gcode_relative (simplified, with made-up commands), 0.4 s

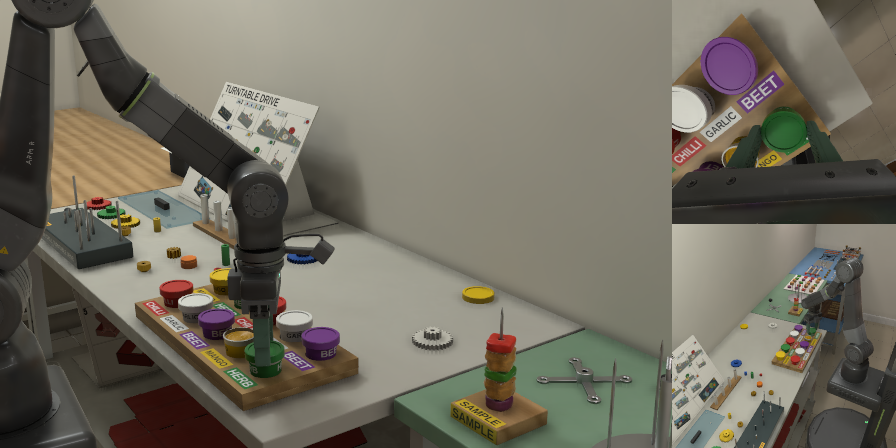R 404 -169 65, -1 0 -100, -44 -90 1, 56. Base. Camera -24 -1276 629, 42 85 -31, 89 -45 -2

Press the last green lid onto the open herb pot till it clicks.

G91 G1 X-1.8 Y0.0 Z-14.5 A0.0 B0.0 C0.0 S45.2
